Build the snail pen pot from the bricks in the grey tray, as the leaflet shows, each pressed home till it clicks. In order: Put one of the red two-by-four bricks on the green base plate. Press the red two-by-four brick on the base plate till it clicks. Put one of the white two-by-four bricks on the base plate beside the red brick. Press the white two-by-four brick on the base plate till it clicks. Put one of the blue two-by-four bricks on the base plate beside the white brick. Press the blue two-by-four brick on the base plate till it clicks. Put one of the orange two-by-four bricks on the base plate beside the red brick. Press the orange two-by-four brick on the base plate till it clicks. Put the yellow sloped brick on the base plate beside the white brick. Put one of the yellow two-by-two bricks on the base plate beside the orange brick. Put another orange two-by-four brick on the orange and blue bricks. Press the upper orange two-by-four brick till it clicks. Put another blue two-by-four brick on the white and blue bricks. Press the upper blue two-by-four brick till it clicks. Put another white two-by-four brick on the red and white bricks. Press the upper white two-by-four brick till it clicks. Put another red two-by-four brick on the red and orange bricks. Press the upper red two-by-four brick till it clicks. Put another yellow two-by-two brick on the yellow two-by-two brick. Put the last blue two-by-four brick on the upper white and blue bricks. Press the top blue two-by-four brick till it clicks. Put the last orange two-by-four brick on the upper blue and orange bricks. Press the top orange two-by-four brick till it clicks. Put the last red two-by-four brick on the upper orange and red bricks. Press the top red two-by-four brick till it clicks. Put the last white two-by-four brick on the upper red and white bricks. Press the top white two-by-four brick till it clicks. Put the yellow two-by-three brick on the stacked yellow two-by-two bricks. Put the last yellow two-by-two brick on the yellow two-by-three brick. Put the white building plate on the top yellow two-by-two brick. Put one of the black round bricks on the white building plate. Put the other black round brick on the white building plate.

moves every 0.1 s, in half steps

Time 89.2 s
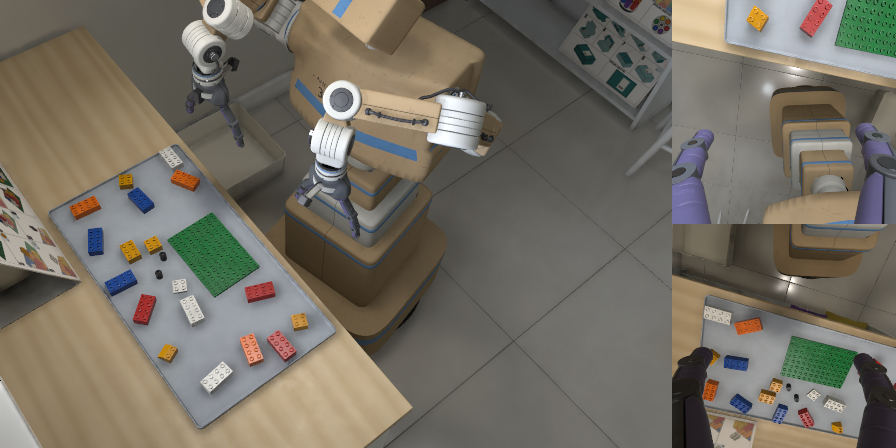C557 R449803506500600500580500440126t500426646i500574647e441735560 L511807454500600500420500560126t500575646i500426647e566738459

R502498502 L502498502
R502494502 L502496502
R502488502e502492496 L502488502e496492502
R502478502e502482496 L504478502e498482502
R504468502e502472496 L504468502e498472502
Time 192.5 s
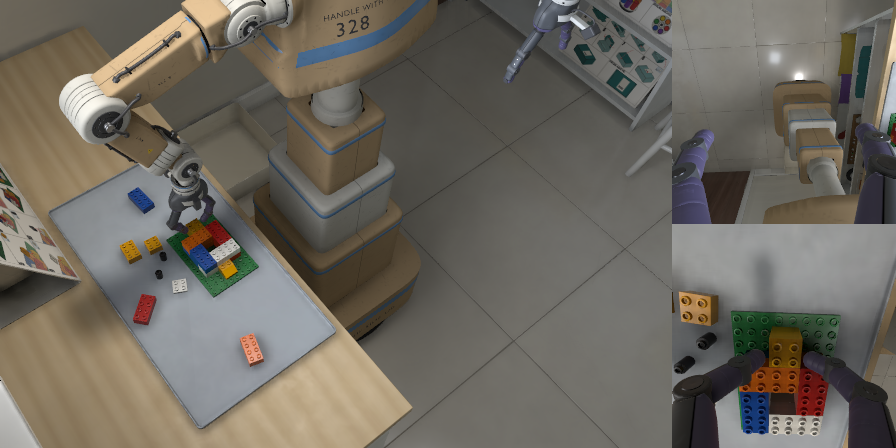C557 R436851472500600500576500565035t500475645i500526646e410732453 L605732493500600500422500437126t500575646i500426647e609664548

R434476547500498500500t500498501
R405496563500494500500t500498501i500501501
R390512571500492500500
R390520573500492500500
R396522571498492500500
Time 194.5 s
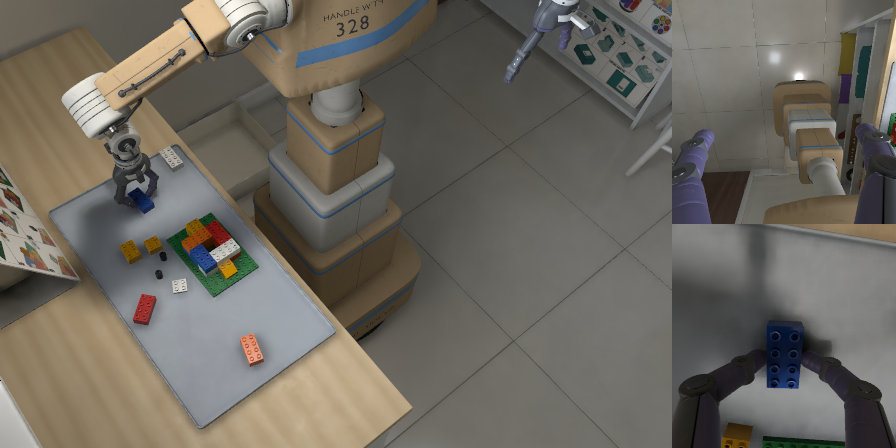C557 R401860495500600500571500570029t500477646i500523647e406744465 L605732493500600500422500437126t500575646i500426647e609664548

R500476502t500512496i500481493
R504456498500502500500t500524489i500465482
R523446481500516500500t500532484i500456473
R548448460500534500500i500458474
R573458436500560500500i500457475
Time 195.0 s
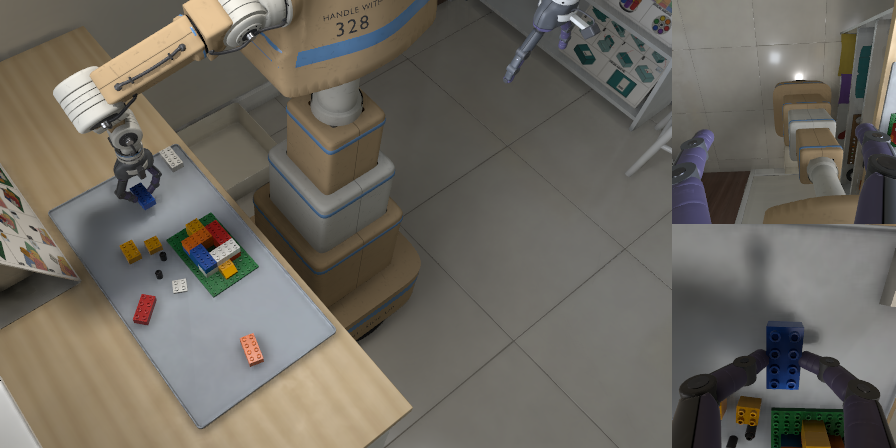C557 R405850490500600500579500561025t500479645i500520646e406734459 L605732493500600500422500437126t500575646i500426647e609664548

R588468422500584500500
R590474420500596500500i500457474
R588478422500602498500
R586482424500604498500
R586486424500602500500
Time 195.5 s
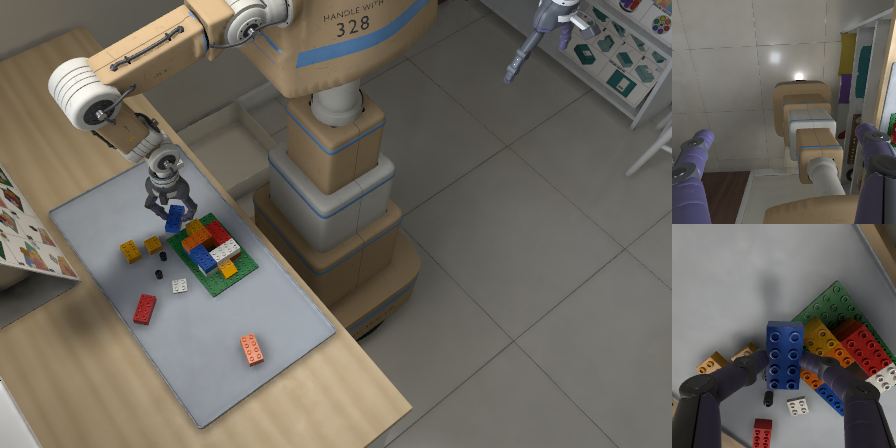C557 R428844470500600500599500483025t500479645i500520646e409723452 L605732493500600500422500437126t500575646i500426647e609664548

R590486418500598500500
R588486420500588500500
R569488437502564500500
R548490458502538500500
R525494481500518500500
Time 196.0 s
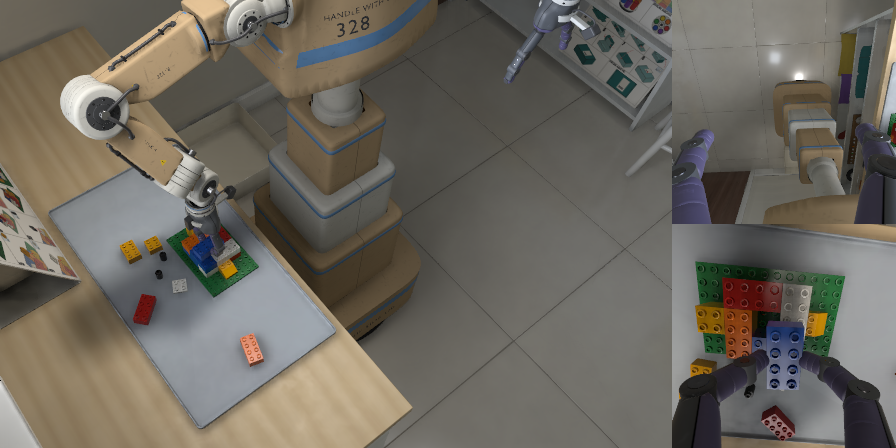C557 R448842452500600500567500426025t500479645i500520646e412728449 L605732493500600500422500437126t500575646i500426647e609664548

R508496496
hold
hold
R498514504
R498528506500502500500
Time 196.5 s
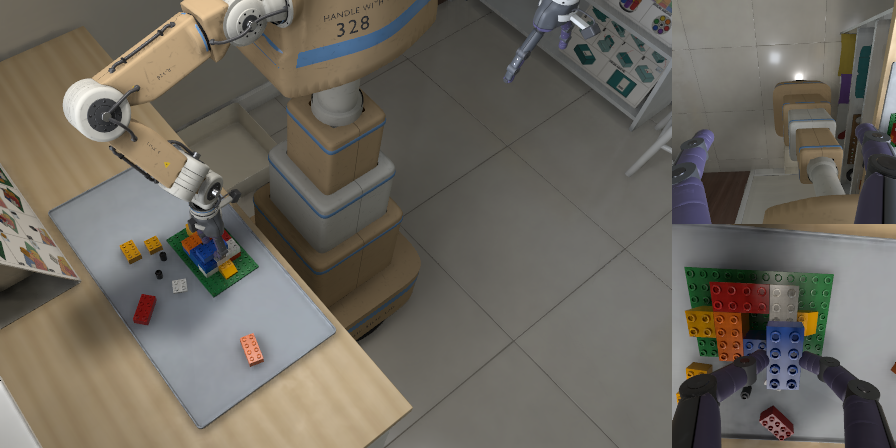C557 R449843451500600500565500424025t500479645i500520646e413729449 L605732493500600500422500437126t500575646i500426647e609664548

R498528506
R500520502
R500516502
R500514504
R500510504
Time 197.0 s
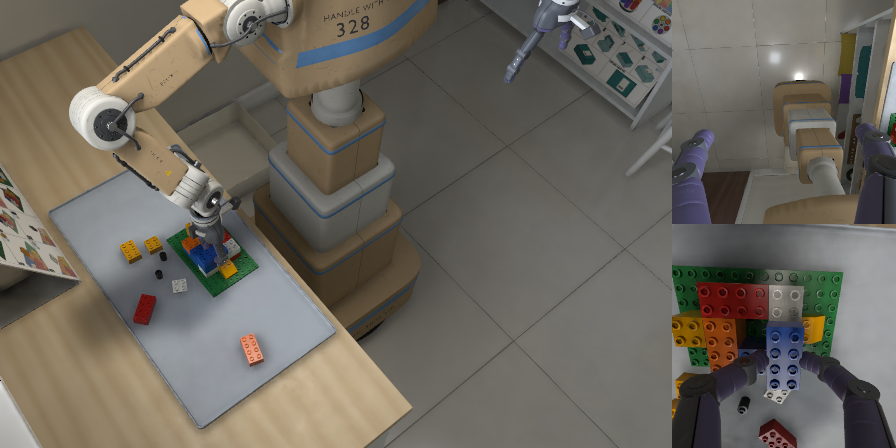C557 R449849452500600500565500424025t500479645i500520646e414734449 L605732493500600500422500437126t500575646i500426647e609664548

R500512502t500523490i500466483
R500510502t500508497i500487496
R500504502t500499500i500501500
Rt500497500i500503500
R500500502t500497500
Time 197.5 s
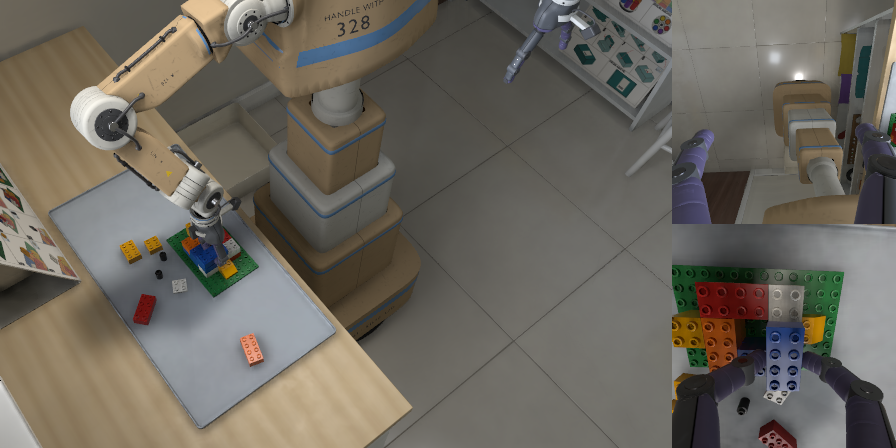C557 R449849452500600500565500424029t500477645i500523646e414734449 L605732493500600500422500437126t500575646i500426647e608664548

R502490504i500501500
R502478504t500499500
R502472504t500501500
R500470502t500503502i500496501
R498476502t500509502i500490501
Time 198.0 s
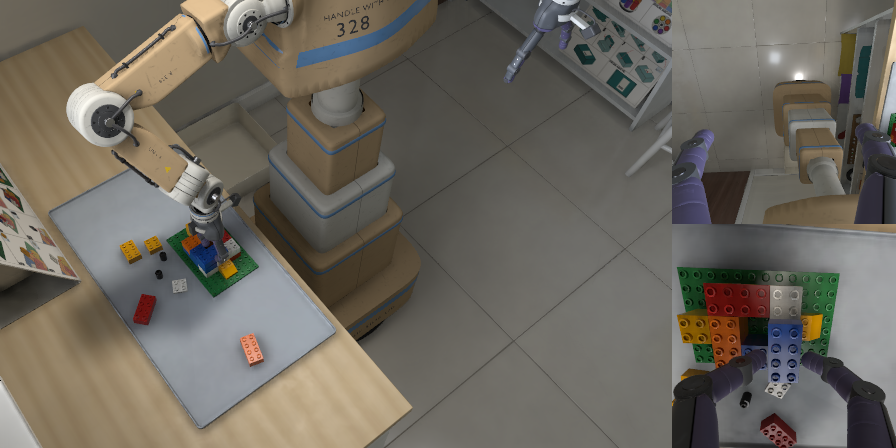C557 R449845452500600499565499424031t500476645i500523646e413731449 L605732493500600500422500437126t500575646i500426647e609664548

R500484502t500510501i500489501
R500492502t500504498i500494498
Rt500515494i500479491
Rt500506498i500491497
R500502502t500514495i500481492
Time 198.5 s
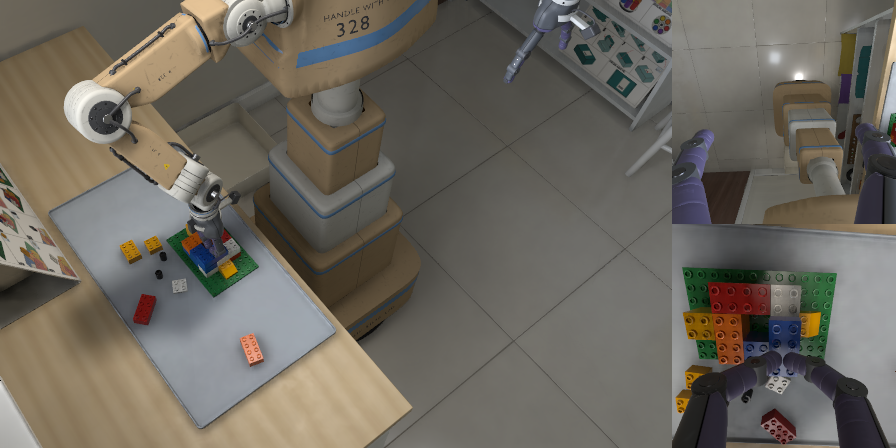C557 R449843452500600500565500424000t500491643i500505642e413730449 L605732493500600500422500437126t500575646i500426647e609664548

R500508502t500512495i500484492
R500514504t500495503i500508504
R500520504
R500526502500498500500t500493503
R502524500t500493503i500508503
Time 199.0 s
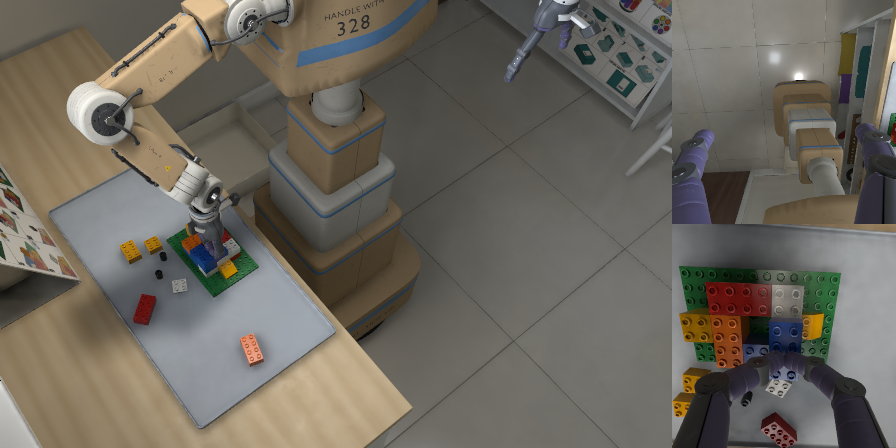C557 R449846452500600500565500424000t500493642i500507644e413732449 L605732494500600500422500437126t500575646i500426647e609664548

R500520502500500500500t500487505i500512504
R502508500t500485506i500514504
R502494500t500478507i500520505
R500486502t500468506i500531504
R498484504t500477502
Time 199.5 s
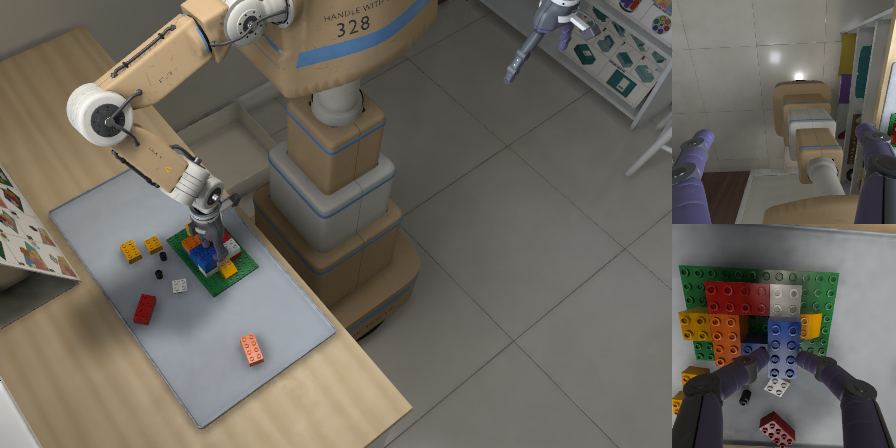C557 R449845451500600500565500424024t500478647i500519647e413731449 L605733493500600500422500437126t500575646i500426647e608664548

R500484504t500496498i500507499
Rt500506498i500497499
Ri500493499
Rt500504500
R502496500t500502500
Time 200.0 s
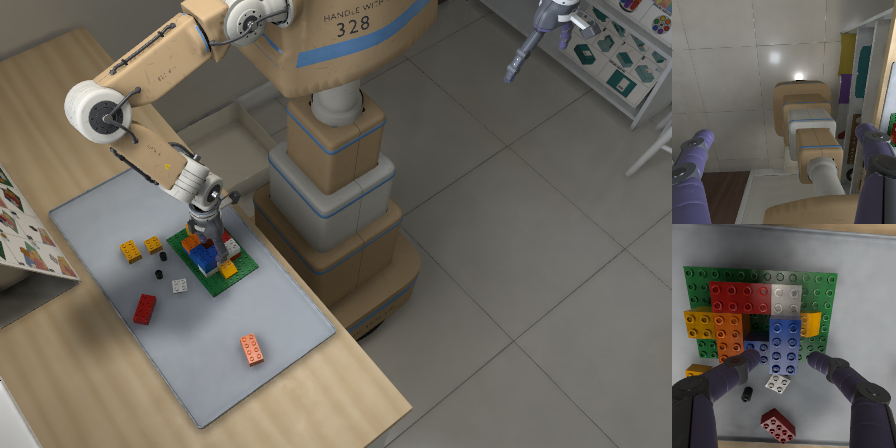C557 R449843452500600500565500424042t500470646i500529647e413730449 L605732493500600500422500437126t500575646i500426647e609664548

R507492488500494500500
R518488469500486500500
R531492439500466500500
R542502414500446500500
R549512398500426500500e548546470
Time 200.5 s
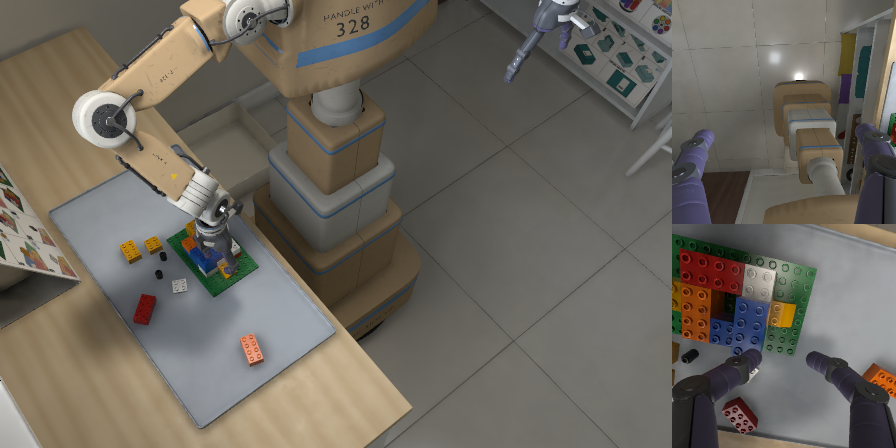C557 R455843440500600500581500441040t500471646i500528647e416733447 L605732493500600500422500437126t500575646i500426647e609664548

R554522391500412500500
R551524392498406502500
R551526396498408502500
R551526398498416500500
R547526406498430500500
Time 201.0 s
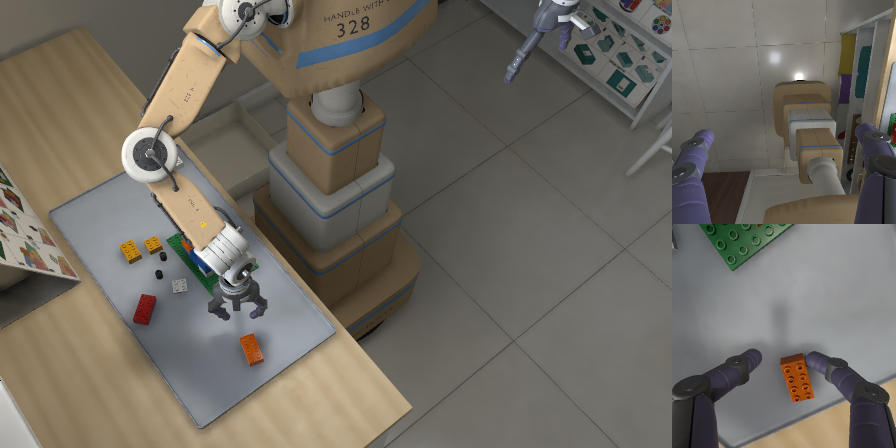C557 R468850412500600501599499516040t500471646i500528647e435746438 L605732493500600500422500437126t500575646i500426647e609664548

R536522428496450500500
R522518455496472502500
R509510480498488502500
hold
R498498502
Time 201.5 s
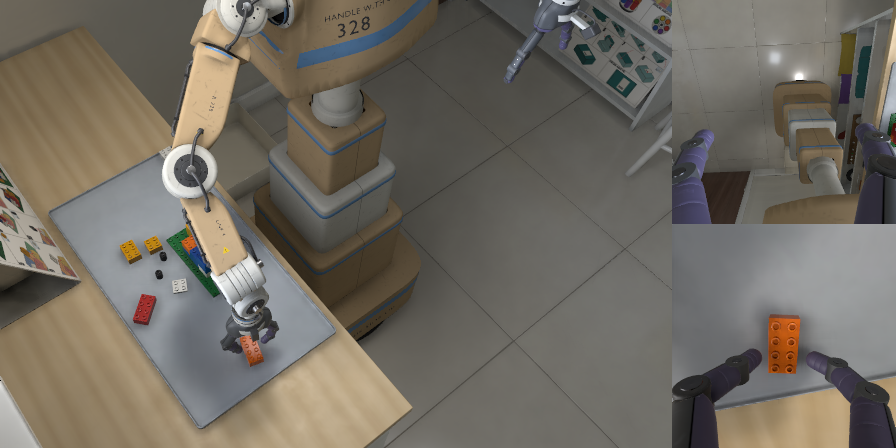C557 R474854400500600501591499540040t500471646i500528647e449750435 L605732493500600500422500437126t500575646i500426647e609663549

hold
hold
R500516504
R500530504
R500526506
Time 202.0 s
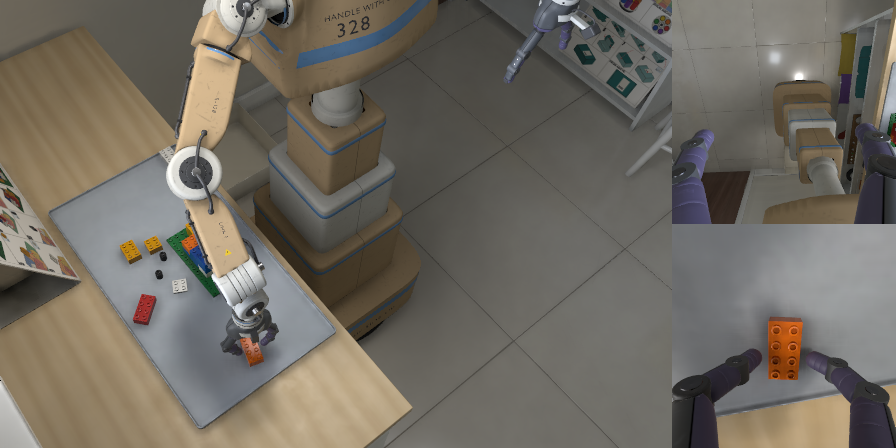C557 R474857400500600500592500540040t500471646i500528647e452752435 L605732493500600500422500437126t500575646i500426647e609664548

R500514504t500505500i500495500
hold
Rt500505500i500495500
R500494504t500505500i500495500
R500490504t500505500i500495500
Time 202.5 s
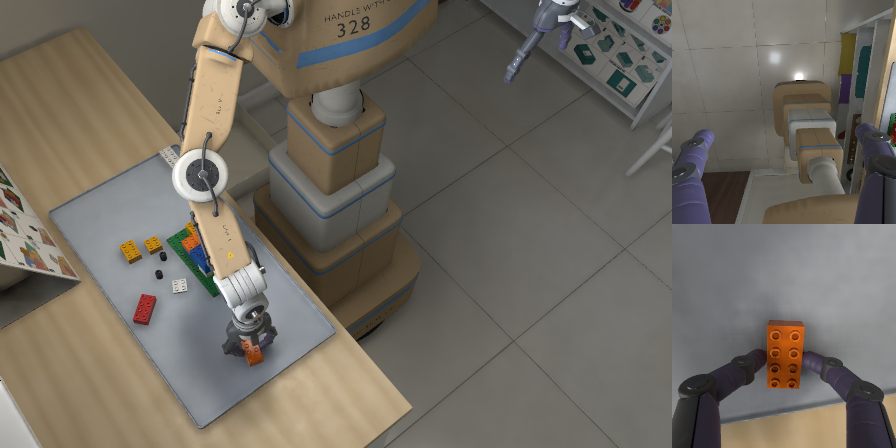C557 R474860400500600500592500540030t500477646i500523647e453754436 L605732493500600500422500437126t500575646i500426647e609664548

R500474504t500501500i500498500
R498456508t500512495i500481493
R483446529500498500500t500523489i500465483
R465444558500494500500t500531483i500456473
R448450587500488500500t500530484i500457474
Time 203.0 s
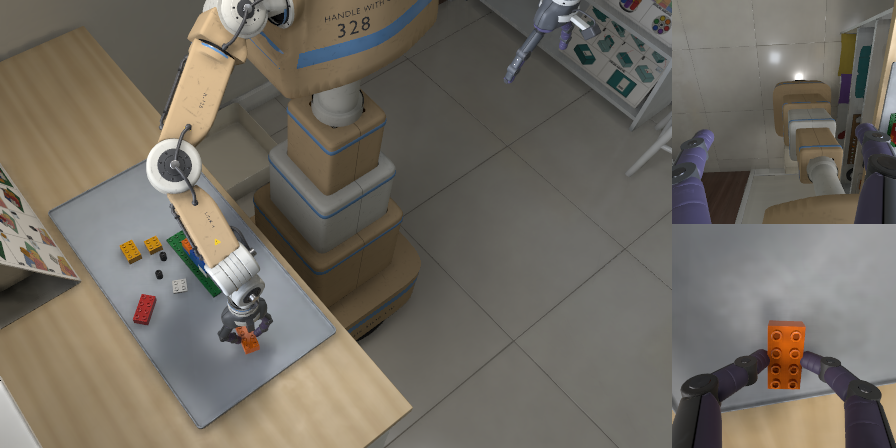C557 R470850405500600500591500542025t500480645i500522646e440747436 L605732493500600500422500437126t500575646i500426647e609664548

R436458609500484500500i500456474
R432462617502482500500
R430464623502480500500t500529486
R430470623502480498500
R430480619502480498500
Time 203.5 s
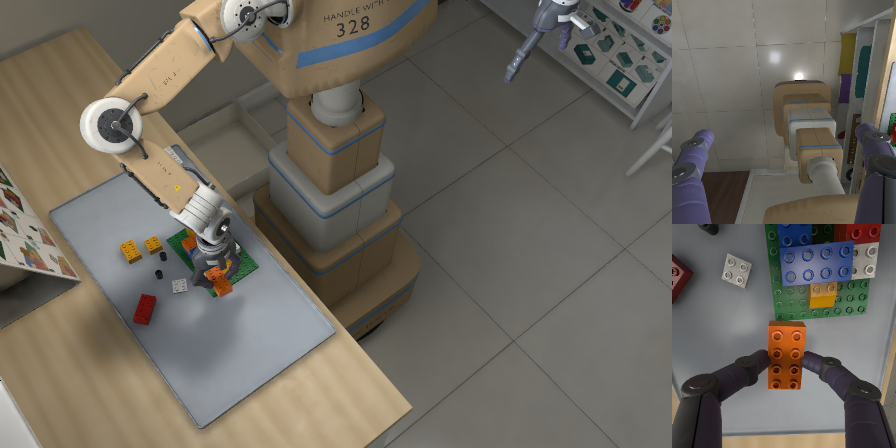C557 R453841434499600499583501556025t500481645i500522646e416731446 L605732493500600500422500437126t500575646i500426647e609664548

R430488617502482498500
R432496613502484500500
R450502586
R467508556502496498500
R483506529500498498500
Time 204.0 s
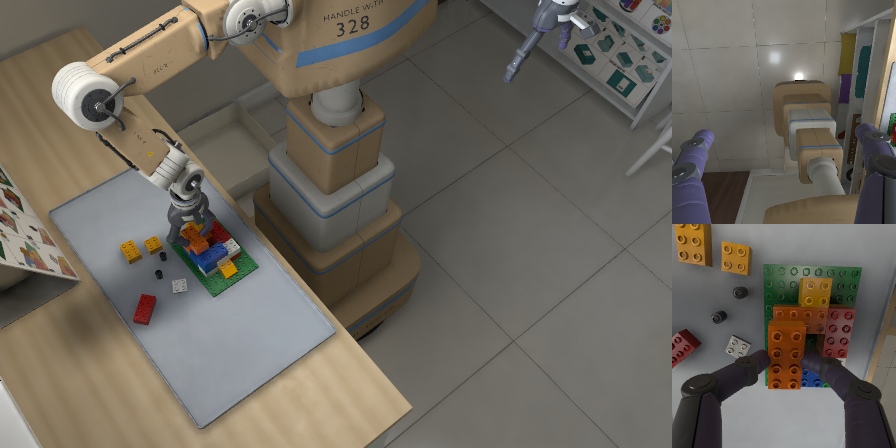C557 R438841457500600500576500565025t500481645i500522646e410722451 L605732493500600500422500437126t500575646i500426647e609664548

R493500512500498500500
hold
hold
R502514502
R500528502
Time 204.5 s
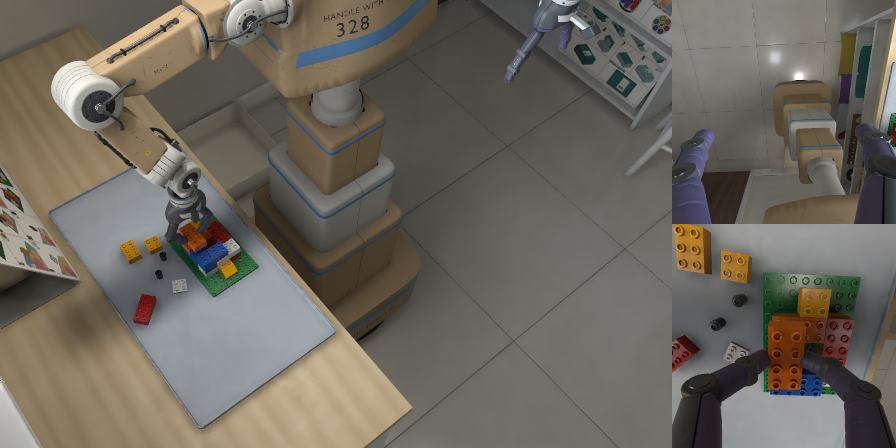C557 R438843458500600500576500565025t500481645i500522646e410723451 L605732493500600500422500437126t500575646i500426647e609664548

R502530500
R502520498
R504516500
R502514502
R500512504
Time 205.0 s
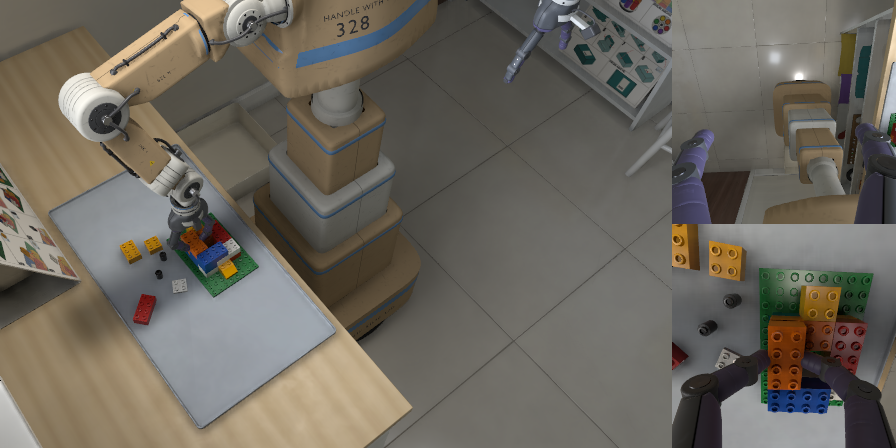C557 R438849458500600500576500565025t500481645i500522646e411729450 L605732493500600500422500437126t500575646i500426647e609664548

R500512502t500522490i500465482
R500510502t500508497i500487496
R500506502t500499500i500501501
R500504502t500497500i500503501
R500500502i500503501
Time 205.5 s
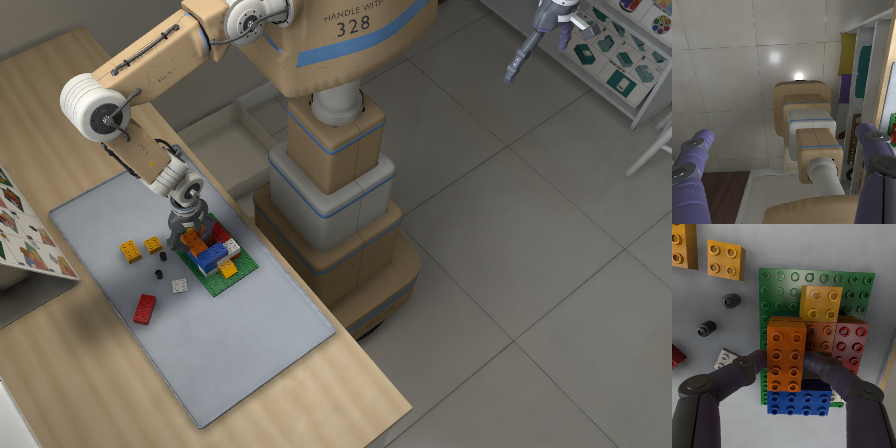C557 R438849458500600500576500565028t500479645i500523646e411729450 L605732493500600500422500437126t500575646i500426647e608664548

R500490502
R500480504
R500472504
R502470504t500503501i500494500
R502476502t500509501i500488500
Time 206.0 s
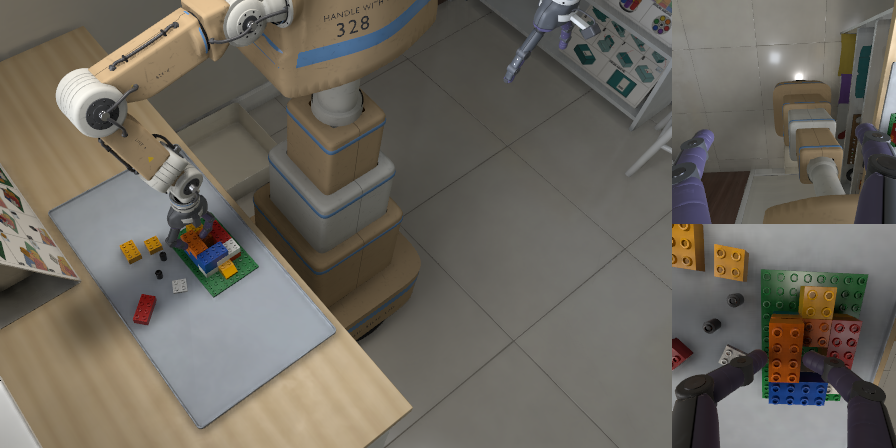C557 R438846458500600500576500565032t500477645i500525647e411726450 L605732493500600500422500437126t500575646i500426647e609664548

R502484504t500510501i500488500
Rt500506498i500489496
Rt500503500i500496500
R500498502t500509497i500487495
R500500502t500501501i500501502
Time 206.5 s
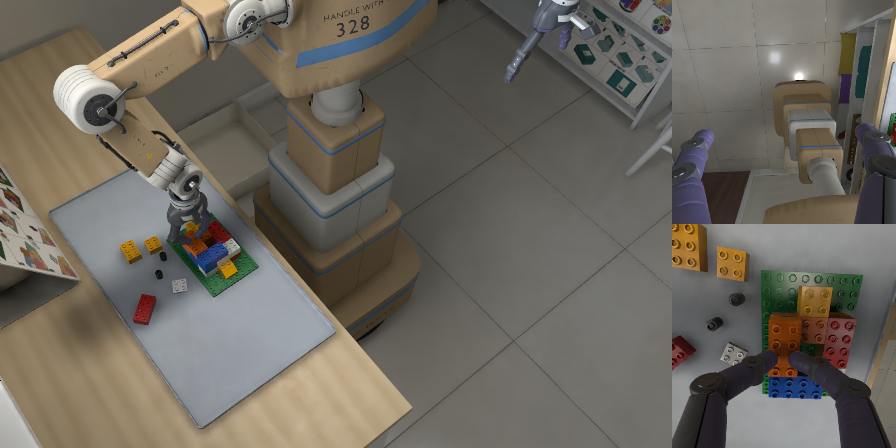C557 R438844458500600500576500565006t500488645i500510645e410724451 L605732493500600500422500437126t500575646i500426647e609664548

R500508502t500507498i500489496
R500514504t500496502i500506503
R500520504
R502524504t500496502
R502524504t500495502i500510504
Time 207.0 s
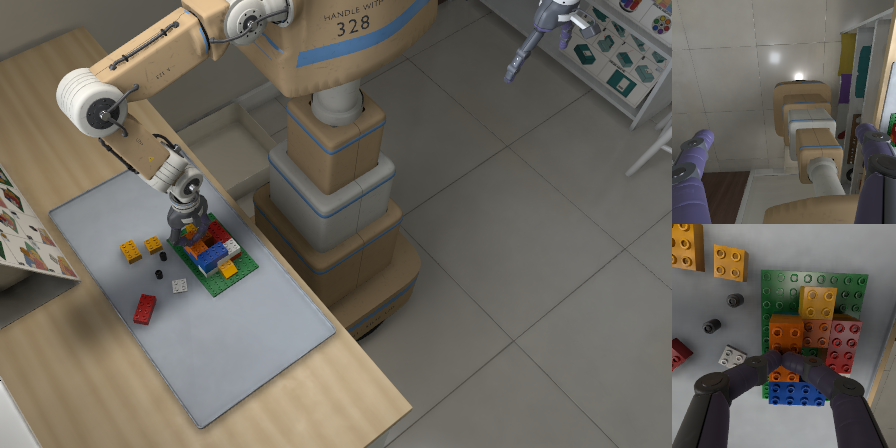C557 R438846458499600500576501565000t500490645i500505643e411727450 L605732494500600500422500437126t500575646i500426647e609664548

R502516504t500491503i500516505
R502504504t500490503i500518505
R502490504t500485504i500524506
R502482504t500475503i500536505
R504480506t500487500i500536503
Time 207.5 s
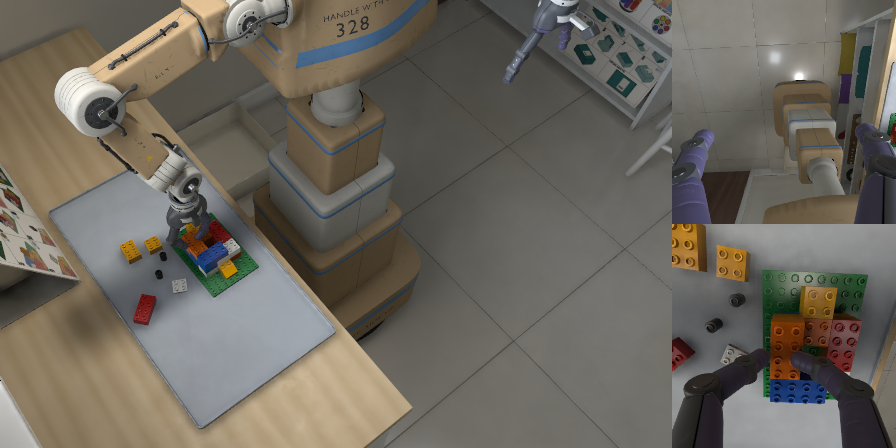C557 R438845458500600500576500565030t500475648i500521647e410725450 L604732493500600500422500437126t500575646i500426647e608664548

R502486504t500495498i500517500
Rt500503499i500497499
Ri500489499
Ri500490500
Ri500494500
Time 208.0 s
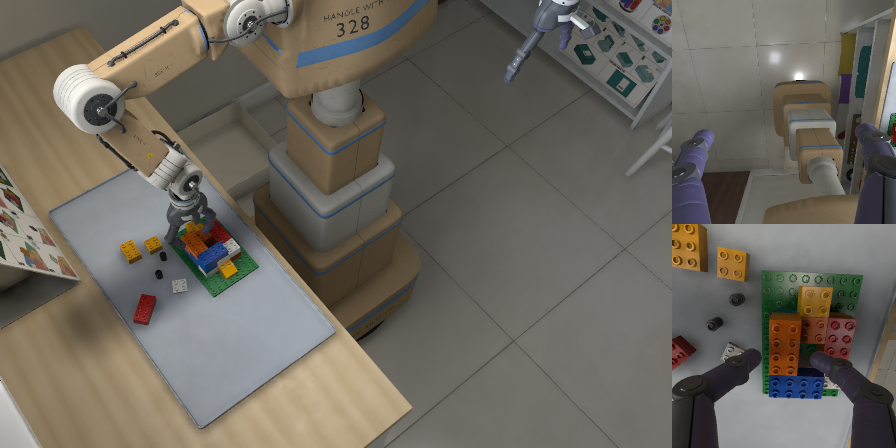C557 R438843458500600500576500565044t500471646i500531647e410724451 L605732493500600500422500437126t500575646i500426647e609664548

R500496500i500497500
R493490490500506500500
R479488473500514500500
R461494446500532500500
R444504421500552500500
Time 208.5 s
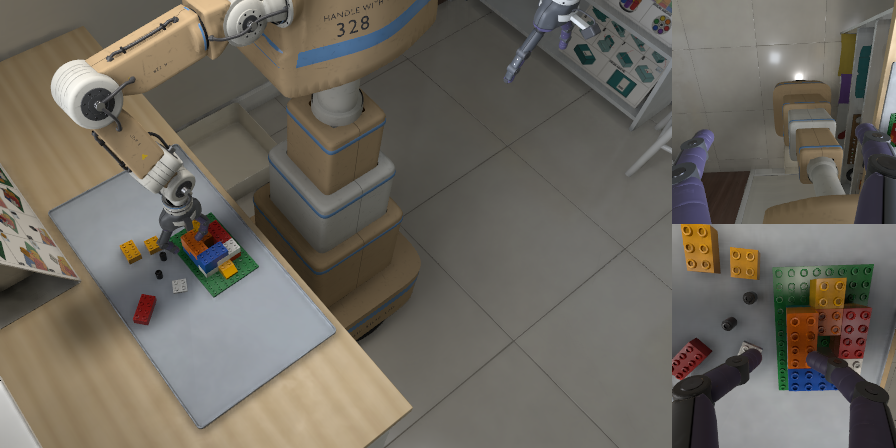C557 R434842452500600500583500556041t500471646i500528647e410721451 L605732493500600500422500437126t500575646i500426647e609664548

R435520409500568500500
R433530406500578500500
R437536409498576500500
R442536417498566502500
R455530440498544502500
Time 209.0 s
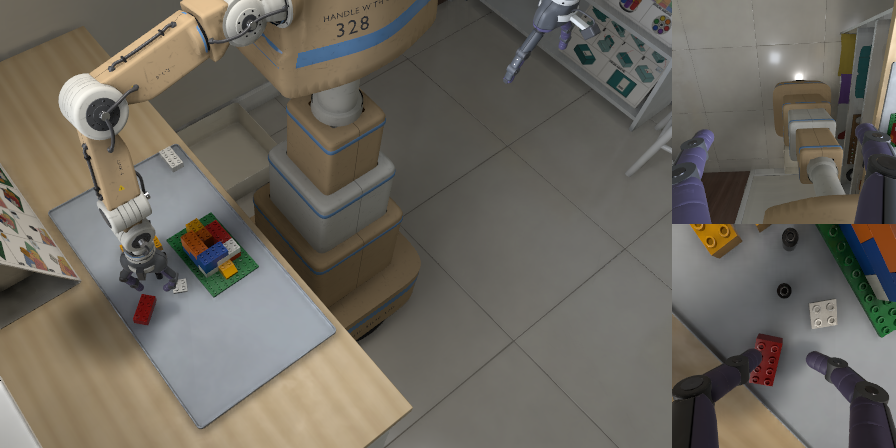C557 R418851428500600501600500496041t500471646i500528647e412728449 L605732493500600500422500437126t500575646i500426647e609664548

R470524458498526502500e523540487
R485510483498510502500e514520491
R496500494
hold
hold
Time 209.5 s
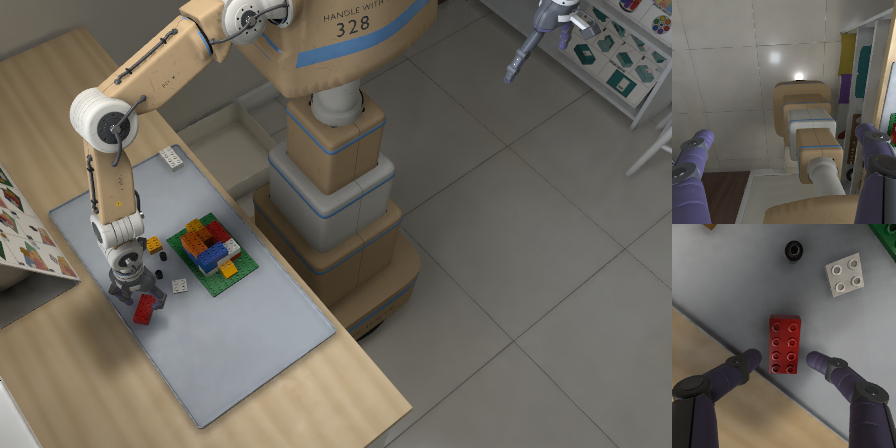C557 R414854422500600500599500484041t500471646i500528647e415733448 L605732493500600500422500437126t500575646i500426647e609664548

R500516502
R500532504500500500500
R502528504
R500514504t500506500i500495500
hold
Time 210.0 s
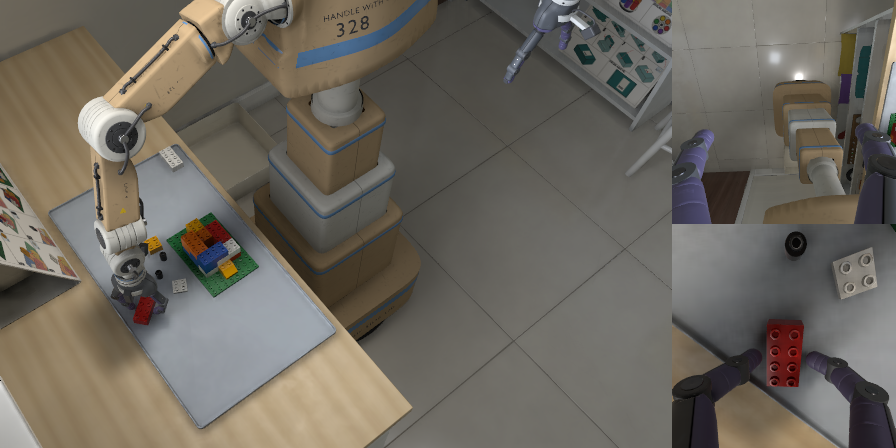C557 R414860422500600500599500484039t500472646i500528647e417739448 L605732493500600500422500437126t500575646i500426647e609664548

Rt500506500i500495500
R500494502t500506500i500495500
R500492502t500506500i500494500
R502474502t500506498i500491497
R506456506500502500500t500517492i500473488
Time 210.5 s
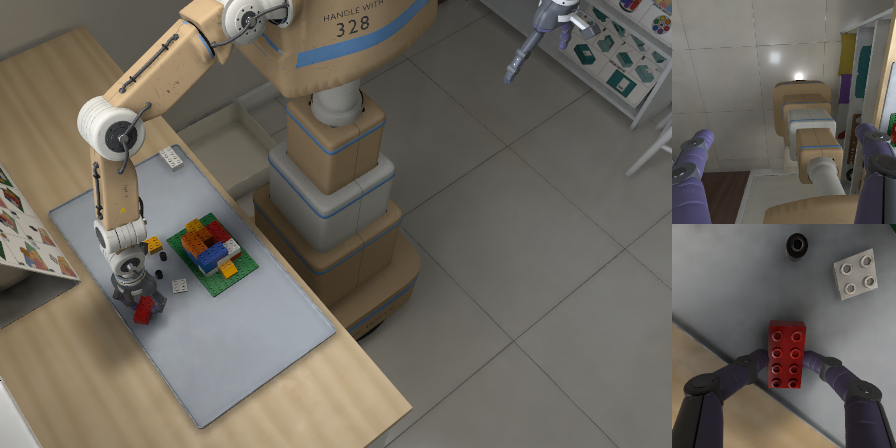C557 R413858422500600500599500484028t500479647i500524648e416737448 L605732493500600500422500437126t500575646i500426647e609664548

R520442531500508500500t500528485i500458476
R539436560500518500500t500531483i500456474
R558438589500534500500t500531484
R569448604500546498500
R576458616500556498500i500456474
